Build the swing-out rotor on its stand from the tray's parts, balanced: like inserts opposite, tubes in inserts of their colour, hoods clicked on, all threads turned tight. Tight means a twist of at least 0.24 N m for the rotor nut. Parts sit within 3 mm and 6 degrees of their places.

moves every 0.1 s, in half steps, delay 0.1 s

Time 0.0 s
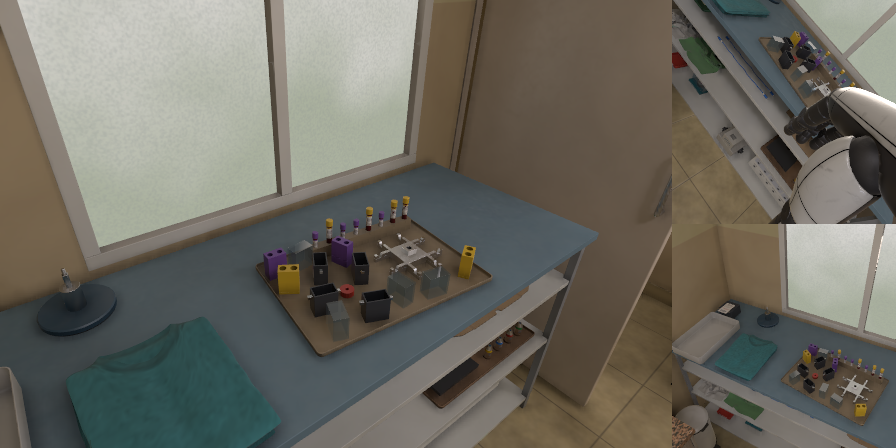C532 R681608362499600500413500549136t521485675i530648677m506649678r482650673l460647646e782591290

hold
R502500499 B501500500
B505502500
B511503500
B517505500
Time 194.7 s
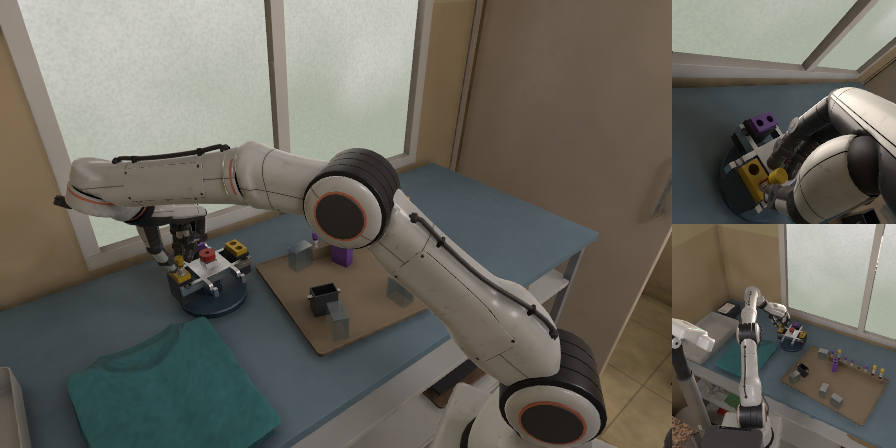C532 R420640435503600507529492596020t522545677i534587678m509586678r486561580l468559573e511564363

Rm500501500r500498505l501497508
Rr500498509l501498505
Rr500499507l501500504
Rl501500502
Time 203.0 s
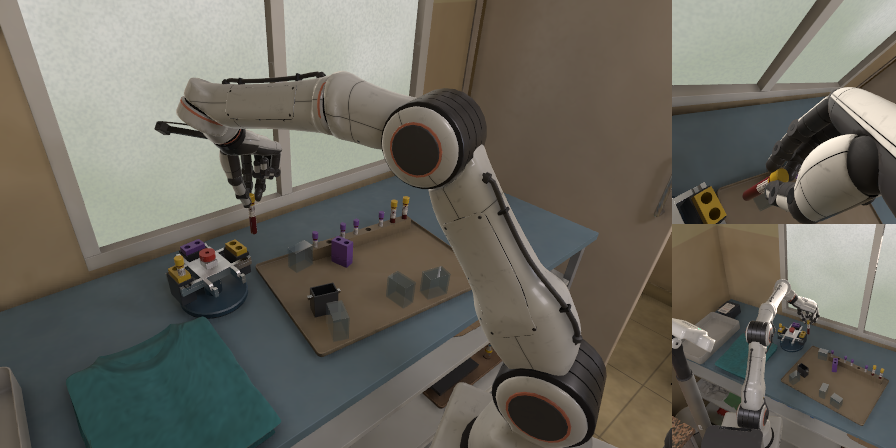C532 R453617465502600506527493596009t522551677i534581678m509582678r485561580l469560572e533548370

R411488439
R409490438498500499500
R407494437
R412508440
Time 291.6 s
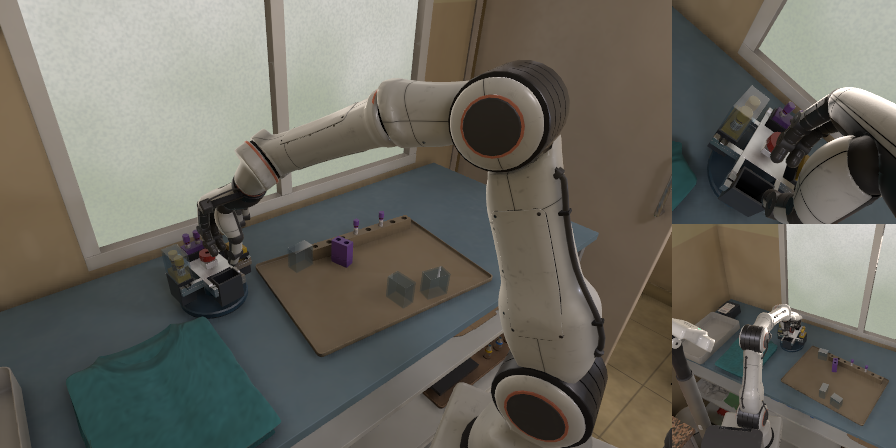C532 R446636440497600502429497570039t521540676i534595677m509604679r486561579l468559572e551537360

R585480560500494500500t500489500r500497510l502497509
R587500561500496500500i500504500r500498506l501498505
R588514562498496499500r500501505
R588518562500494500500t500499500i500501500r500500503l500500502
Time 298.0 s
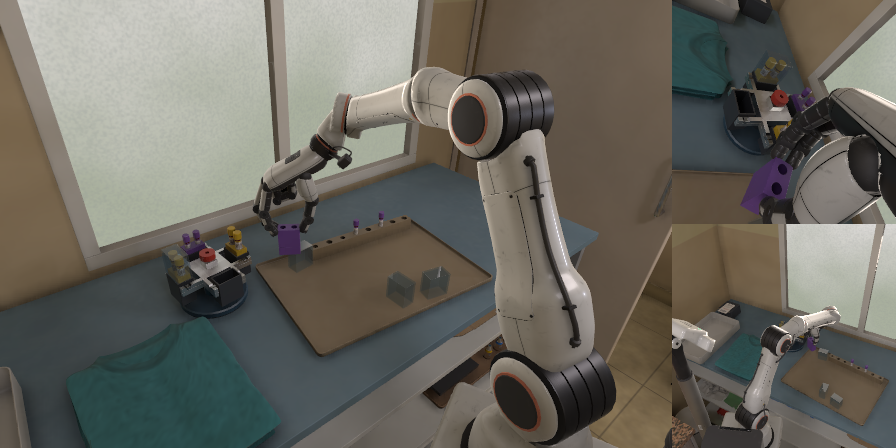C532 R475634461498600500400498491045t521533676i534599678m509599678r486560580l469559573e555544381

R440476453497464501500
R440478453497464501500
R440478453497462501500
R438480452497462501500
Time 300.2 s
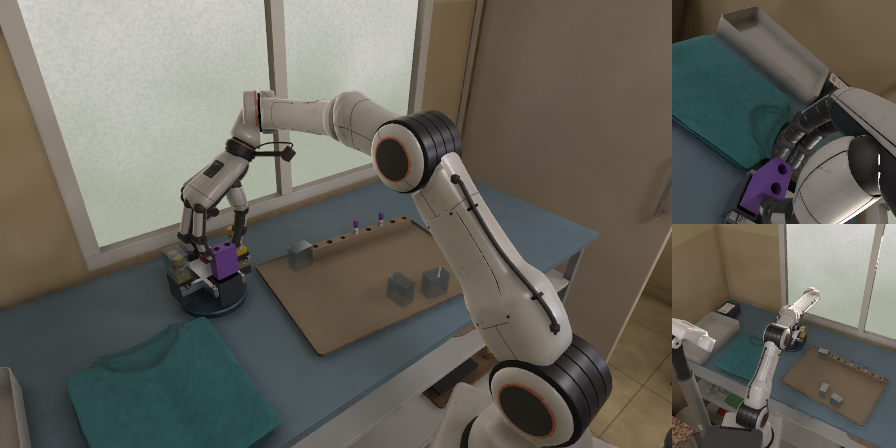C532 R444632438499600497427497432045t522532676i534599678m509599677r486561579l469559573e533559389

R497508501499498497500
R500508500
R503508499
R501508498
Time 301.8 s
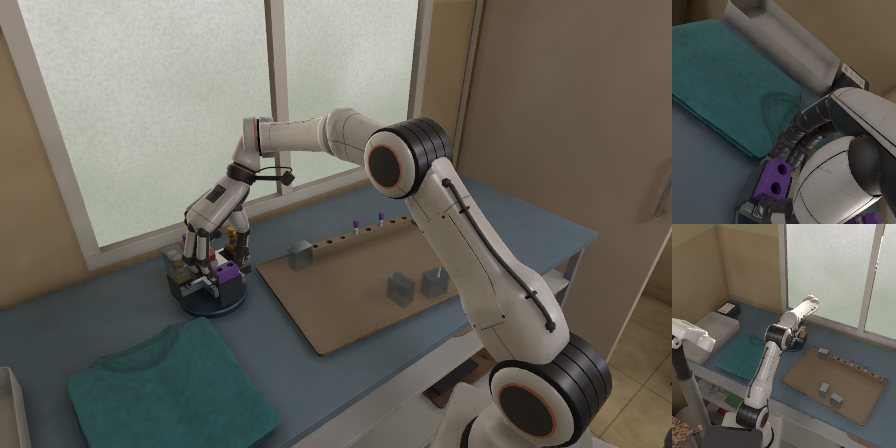C532 R443648438500600496428498431045t522532676i534599678m509599677r486561579l469559573e531563391

R503506499t500506499i500497499m500497499
Rt500499500i500501500m500501500
Rt500499500i500502500
Rt500498500i500502500m500502500
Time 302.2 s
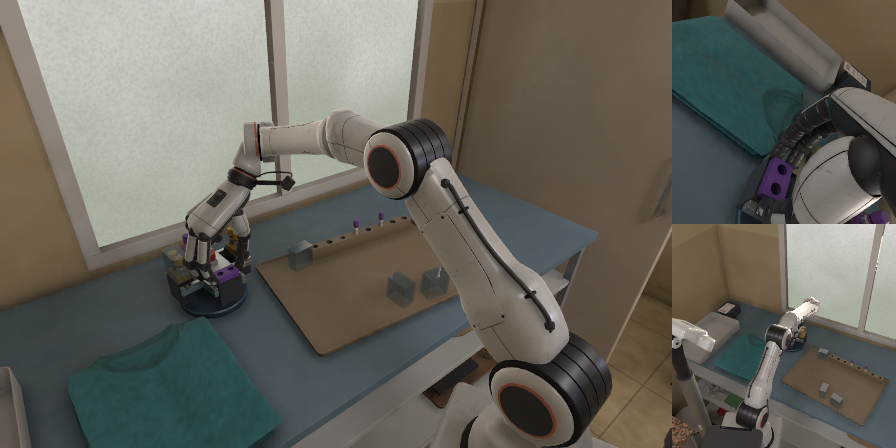C532 R444649438500600496428498431048t522531677i534600678m509600678r486561579l469559573e531563391

Rt500498500i500502500m500502500
Rt500497500i500503500m500504500
Rm500502500r500500501l500500501
Rt500499500i500503500m500502500r500500504l500500504
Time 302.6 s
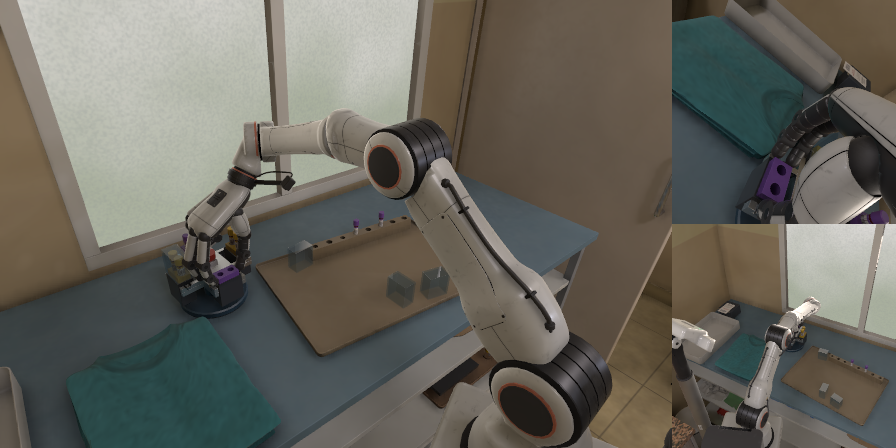C532 R444649438500600496428498431055t522528677i534603678m509604678r486561580l469559573e531563391

Rt500501500r500497508l500499505
Ri499501500r500495507l501497508
Rr500497508l501497506
Rr500499507l501499503
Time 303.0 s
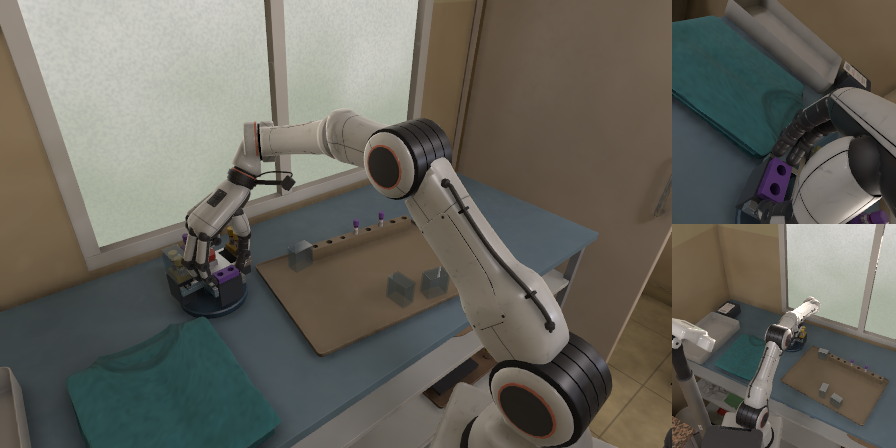C532 R444649438500600496428498431055t522528677i534605678m509605678r486557587l469557580e531563391

Ri500499500r500501504l500500502
Rr500500503l500500502
R501496498
R503482499
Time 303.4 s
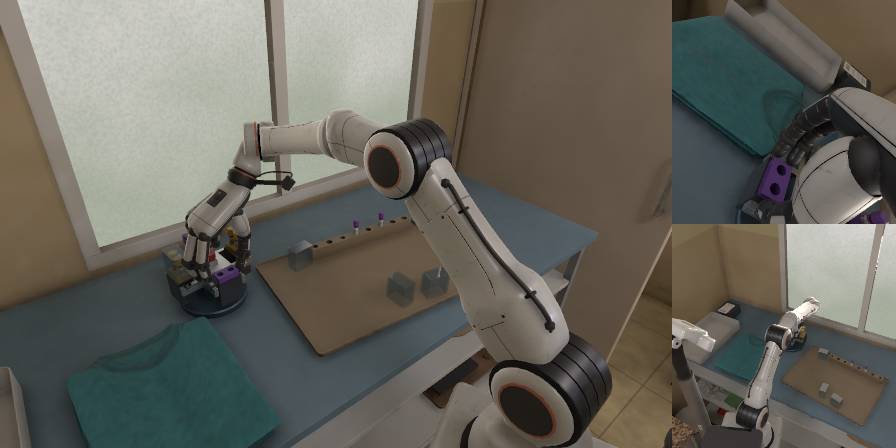C532 R444649438500600496428498431054t522529677i534604678m509605678r486557594l469556583e531563391

R508468505500502500500l501499501
R528452522500508500500
R549446542499514502500t499503500i500496500m500497500
R567460559499518502500t499508500i500491500m500492500
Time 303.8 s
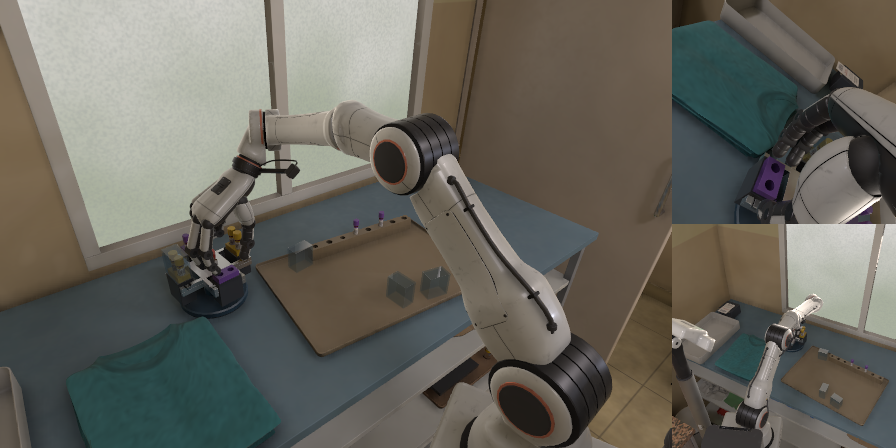C532 R447641441500600497425497434054t522529677i534604678m509605678r486557594l470555584e533561391

R580478569500522500500t499512500i500487500m500488500
R582494572500522500500t500511500i500489500m500488500
R580500571499522502500t500504500m500495500
R582508573500522500500t500503500m500496500
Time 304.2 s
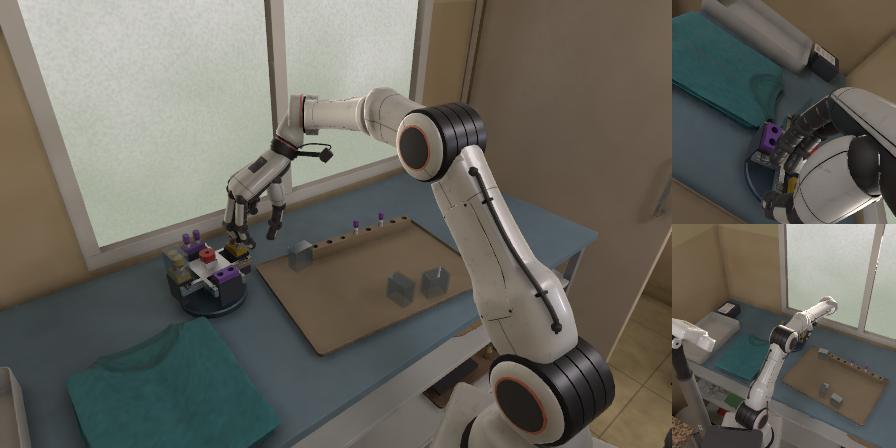C532 R463637456498600496416496447029t521541677i534591678m509592678r486557594l470555584e542557393

R583508571502522501500t500501499i500498499
R581508570502522501500t501508498i499495499m499496499r500500497l500501498
R582508573502522501500t500501500i500499500m500499500r499500500l500500501
R579508570500522500500t500505499i500498499m500497499r500500498l500500499
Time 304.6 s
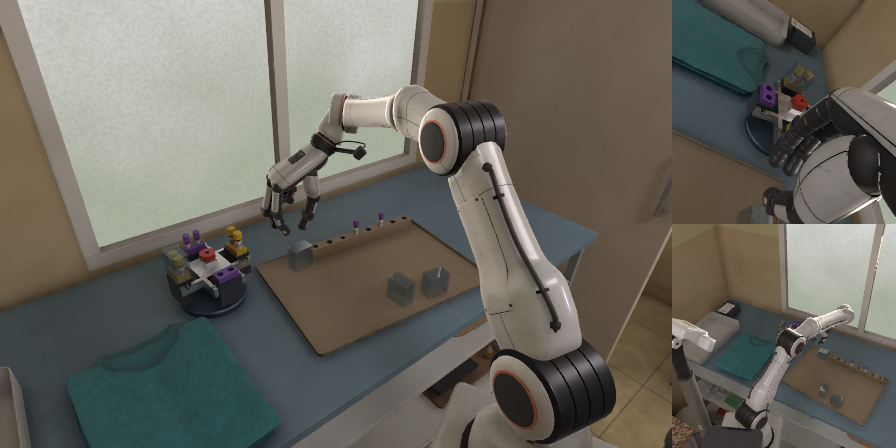C532 R481639473495600496408494462021t522545676i533587678m509588677r486557593l470556583e551557398

R580508569501522498500t499498501i501503500m500501500r500500501l501500502
R583508571503522499500
R581508570502522501500t500498501m500502501r500500501
R580508571502522501500
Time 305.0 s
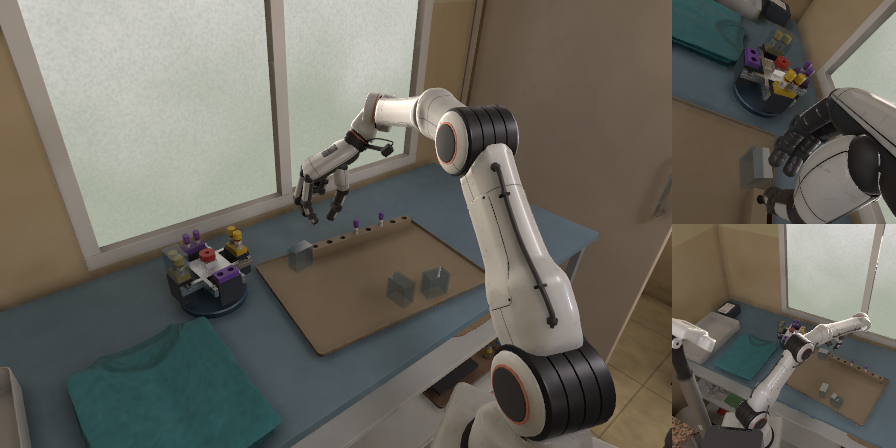C532 R501642491494600497402494480024t521544676i534589678m509589677r486557594l470556585e560562406

R577510569503522499500
R576512567504522500500
R571516561503520502500
R551518543502514501500
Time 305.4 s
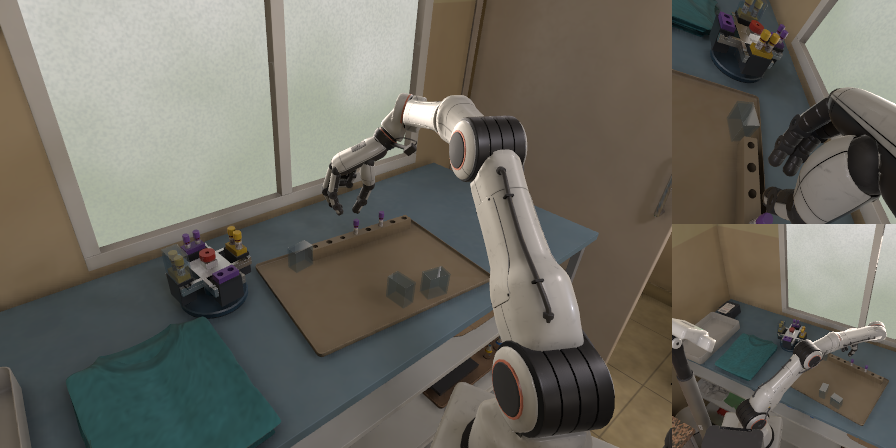C532 R515644504493600498400493494024t521544677i534589678m509590678r486557594l470556585e565566410

R526518523503508499500
R507510507
hold
R499498497
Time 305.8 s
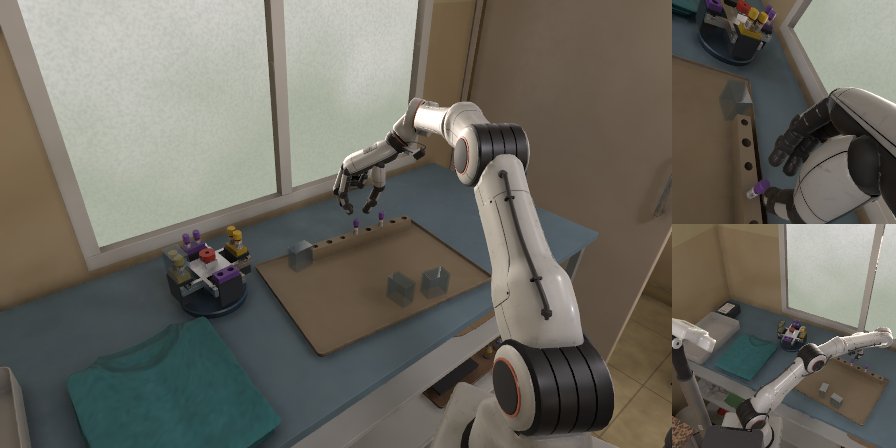C532 R521648509493600499400493499024t521544677i534589678m509589678r486557594l470556585e569570414

hold
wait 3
R499496494
hold
hold
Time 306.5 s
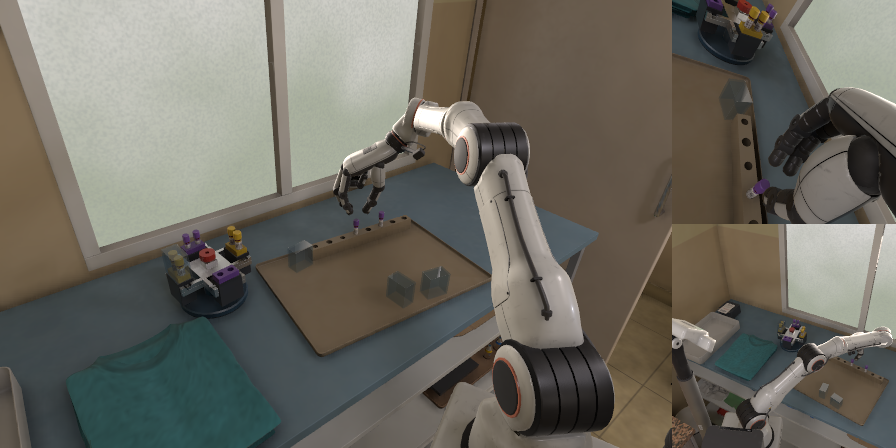C532 R520648509493600500400493499024t521544677i534589678m509589678r486557594l470556585e568570413

hold
R501508498
R499518497
R499534497
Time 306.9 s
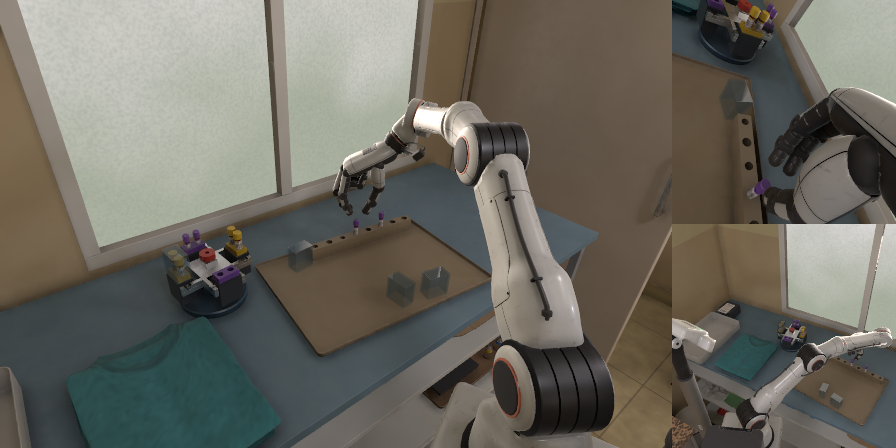C532 R520650509493600500400493499024t521544677i534589678m509589678r486557594l470556585e568570413

R500542496
R500538496
R499522497
R499508497
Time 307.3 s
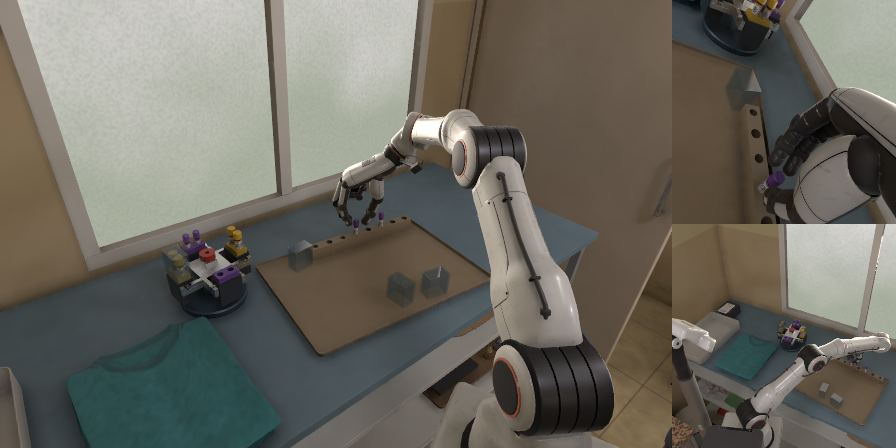C532 R520657509493600499400493499024t521544677i534589678m509589678r486557594l470556585e568572415

hold
hold
R501498498t500503500i500499500m500497500
Rt500505500i500496500m500495500
Rt500505500m500494500
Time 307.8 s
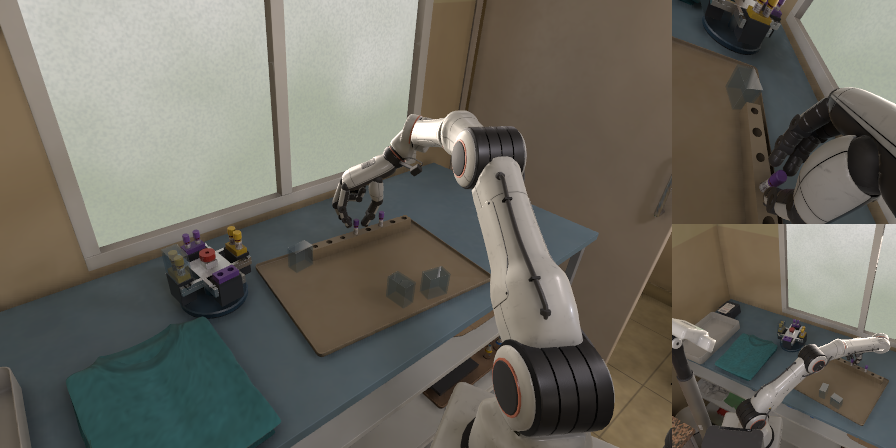C532 R520658509493600500400493499023t521544677i534589678m509589678r486557594l470556585e568572415

Rt500505500i500496500m500494500
Rt500504500i500496500m500494500
Rt500504500m500494500
Rt500504500i500496500m500494500
